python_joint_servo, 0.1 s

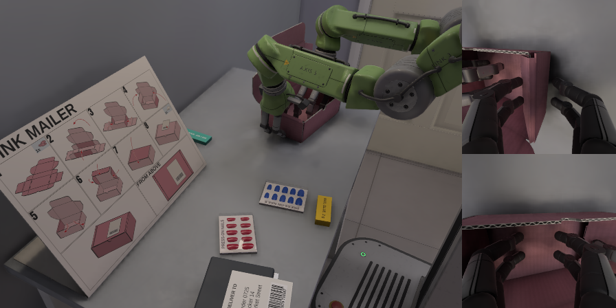R joints -14 -26 44 75 47 -107 -38, 398 -62 25, 3 24 -97, 7 97 24, 49, tips 19 -32 146, 18 33 146, -18 33 146, -18 -33 146. L joints -5 -21 45 68 60 -111 -53, 423 64 37, -1 -41 -91, 8 91 -41, 47, tips 19 29 147, 18 -34 147, -18 -34 147, -18 29 146. Torso joints 780. Base. Camera 33 894 612, 45 -66 -60, -83 -56 0
right.servo_j([-0.238, -0.449, 0.765, 1.316, 0.826, -1.874, -0.659])
right.gripper.move(0.049)
right.move_thumb(0.019, -0.032, 0.146)
right.move_index(0.018, 0.033, 0.146)
right.move_middle(-0.018, 0.033, 0.146)
right.move_ring(-0.018, -0.033, 0.146)
left.servo_j([-0.090, -0.364, 0.791, 1.180, 1.046, -1.929, -0.932])
left.gripper.move(0.047)
left.move_thumb(0.019, 0.029, 0.147)
left.move_index(0.018, -0.034, 0.147)
left.move_middle(-0.018, -0.034, 0.147)
left.move_ring(-0.018, 0.029, 0.146)
torso.move(0.780)
base.move(0.000, 0.000, 0.000)

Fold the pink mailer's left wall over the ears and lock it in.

right.servo_j([-0.226, -0.444, 0.741, 1.305, 0.831, -1.842, -0.695])
right.gripper.move(0.057)
right.move_thumb(0.018, -0.040, 0.148)
right.move_ring(-0.018, -0.036, 0.148)
left.servo_j([-0.088, -0.358, 0.793, 1.174, 1.050, -1.936, -0.931])
left.gripper.move(0.043)
left.move_index(0.018, -0.030, 0.147)
left.move_middle(-0.018, -0.030, 0.147)
left.move_ring(-0.018, 0.028, 0.146)
torso.move(0.779)
